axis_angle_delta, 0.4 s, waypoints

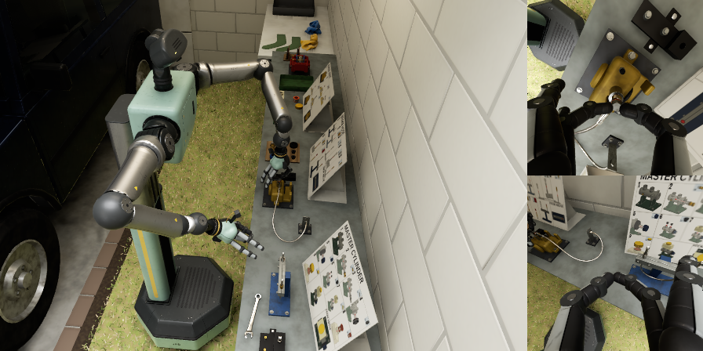R 397 -299 243, 72 37 -58, 46 -89 0, 0, tips 0 -10 144, 23 93 137, 0 4 146, -23 91 138. L 494 174 114, 1 0 -100, 87 50 0, 8, tips 0 15 129, 23 -78 145, 0 -10 131, -23 -77 145. Base. Camera 491 -1292 1398, -4 76 -65, 100 7 3

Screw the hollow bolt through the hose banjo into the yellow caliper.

right position: 0.0 0.0 0.0; thumb: 0.0 0.1 -0.1; index: 0.0 0.3 -0.3; middle: 0.0 -0.4 -0.2; ring: 0.0 0.0 0.0
left position: 0.1 0.2 -0.1; rotation: 0.01 0.00 -1.00 49.9; gripper: 0.0; thumb: 0.0 -0.4 -0.2; index: 0.0 0.0 0.0; middle: 0.0 0.6 -0.3; ring: 0.0 0.0 0.0
base: 0.0 0.0 0.0
